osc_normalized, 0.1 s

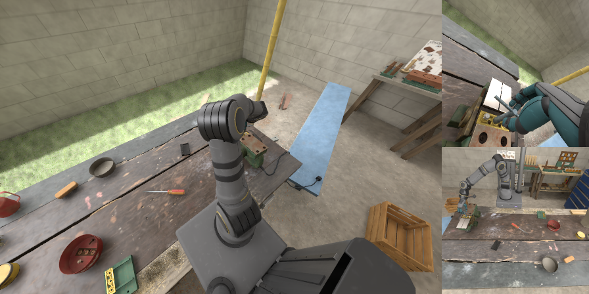R 379 -342 1003, 0 0 -100, 87 -49 -1, 22, tips 13 22 105, 20 57 105, 6 57 105. Base. Head -38 52. Camera -2 112 1560, 49 -39 -78, -62 -78 0

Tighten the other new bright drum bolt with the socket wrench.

[-0.004, -0.005, -0.048, 0.009, 0.014, 0.048, 0.47, 0.000, 0.000, 0.000, 0.000, 0.000, 0.000, 0.000, 0.000, 0.000, 0.000, 0.000, 0.000, 0.000, 0.000]
